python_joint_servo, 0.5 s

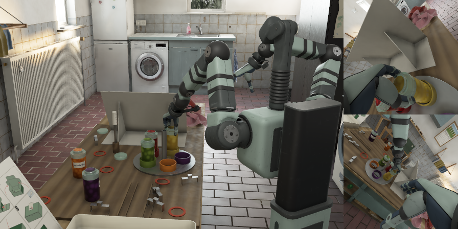R joints 154 40 81 119 57 -36 -39, 354 -59 332, 0 0 -100, 63 78 -1, 81, tips 13 -10 103, 18 89 104, 3 90 105, -11 90 102. L joints 157 -11 -6 122 -7 3 11, 505 200 131, 1 0 -100, -99 -10 -1, 52, tips 12 -7 105, 20 -72 106, 6 -72 106, -9 -36 47. Torso joints 636. Base. Camera -886 874 720, 85 -41 -31, -44 -90 0
right.servo_j([2.695, 0.700, 1.415, 2.068, 1.002, -0.630, -0.683])
right.gripper.move(0.081)
right.move_thumb(0.013, -0.010, 0.103)
right.move_index(0.018, 0.089, 0.104)
right.move_middle(0.003, 0.090, 0.105)
right.move_ring(-0.011, 0.090, 0.102)
left.servo_j([2.745, -0.191, -0.107, 2.136, -0.129, 0.045, 0.192])
left.gripper.move(0.052)
left.move_thumb(0.012, -0.007, 0.105)
left.move_index(0.020, -0.072, 0.106)
left.move_middle(0.006, -0.072, 0.106)
left.move_ring(-0.009, -0.036, 0.047)
torso.move(0.636)
base.move(0.000, 0.000, 0.000)

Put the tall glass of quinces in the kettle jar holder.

left.servo_j([2.707, -0.192, -0.106, 2.142, -0.123, 0.088, 0.195])
left.gripper.move(0.037)
left.move_thumb(0.012, -0.022, 0.103)
left.move_index(0.019, -0.064, 0.106)
left.move_middle(0.006, -0.064, 0.105)
